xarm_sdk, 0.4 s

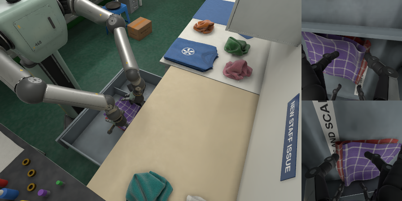R 575 -80 684, -12 19 -97, -99 -5 12, 59, tips 0 -39 145, 23 103 129, 0 37 147, -23 102 129. L 579 80 687, -16 -5 -99, 99 -3 -16, 58, tips 0 39 145, 23 -103 129, 0 -37 146, -23 -103 129. Base. Camera 1000 -386 1592, -32 49 -81, 87 49 -4
right.set_servo_cartesian([574.6, -79.7, 683.6, 173.1, 11.4, -88.7])
right.set_gripper_position(398)
right.move_thumb(0.0, -39.4, 145.1)
right.move_index(23.0, 102.7, 129.0)
right.move_middle(0.0, 37.4, 146.9)
right.move_ring(-23.0, 102.3, 128.9)
left.set_servo_cartesian([578.9, 79.7, 687.4, -171.0, 3.4, 88.7])
left.set_gripper_position(393)
left.move_thumb(0.0, 38.8, 145.0)
left.move_index(23.0, -102.6, 129.1)
left.move_middle(0.0, -37.2, 146.2)
left.move_ring(-23.0, -102.7, 128.9)
base.move(0.0, 0.0, 0.0)

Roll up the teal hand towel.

right.set_servo_cartesian([574.6, -79.4, 690.6, 179.3, 11.2, -87.5])
right.set_gripper_position(405)
right.move_thumb(0.0, -40.0, 145.1)
right.move_index(23.0, 102.6, 129.1)
right.move_middle(0.0, 37.8, 147.0)
right.move_ring(-23.0, 102.9, 129.1)
left.set_servo_cartesian([577.2, 80.4, 695.5, -179.4, 3.3, 88.2])
left.set_gripper_position(399)
left.move_thumb(0.0, 39.4, 144.9)
left.move_index(23.0, -102.5, 129.2)
left.move_middle(0.0, -37.7, 146.2)
left.move_ring(-23.0, -102.6, 129.5)
base.move(0.1, 0.0, 0.0)
